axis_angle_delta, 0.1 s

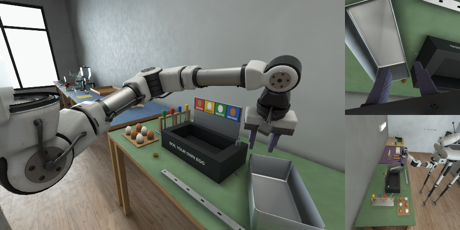R 742 -214 1027, 26 14 -96, -46 89 0, 40. Base. Camera 271 -361 1275, 62 71 -33, 76 -65 -1

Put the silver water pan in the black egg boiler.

position: 0.2 0.1 -0.6; rotation: -0.60 -0.24 0.77 0.1
base: 0.0 0.0 0.0
